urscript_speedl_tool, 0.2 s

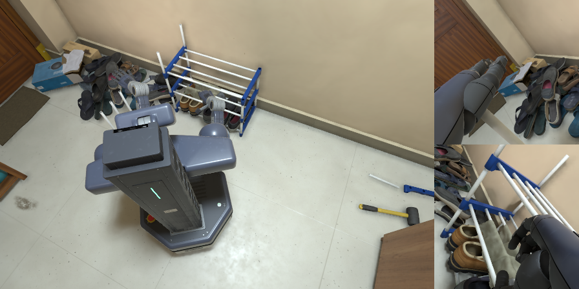R -152 1232 966, -17 94 29, -44 -33 84, 20, tips 17 22 107, 17 71 108, 6 44 74, -10 41 66, -22 39 60. L -559 1087 989, -32 89 33, 63 46 -63, 29, tips 55 -104 74, 27 -143 97, 4 -153 102, -18 -145 97, -40 -123 85. Base. Camera 1586, -5 88 48, 100 5 0

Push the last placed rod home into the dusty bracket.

speedl(in_tool([0.000, 0.001, 0.002, 0.00, 0.00, 0.00]), a=5) # right
rq_move(202) # right
set_thumb([0.000, 0.000, 0.000]) # right
set_index([0.000, 0.000, 0.000]) # right
set_middle([0.000, 0.000, 0.000]) # right
set_ring([0.000, 0.000, 0.000]) # right
set_little([0.000, 0.000, 0.000]) # right
speedl(in_tool([-0.001, -0.040, -0.069, 0.00, 0.00, 0.00]), a=5) # left
rq_move(177) # left
set_thumb([0.000, 0.000, 0.000]) # left
set_index([0.000, 0.000, 0.000]) # left
set_middle([0.000, 0.000, 0.000]) # left
set_ring([0.000, 0.000, 0.000]) # left
set_little([0.000, 0.000, 0.000]) # left
set_base([0.000, 0.000, 0.00])
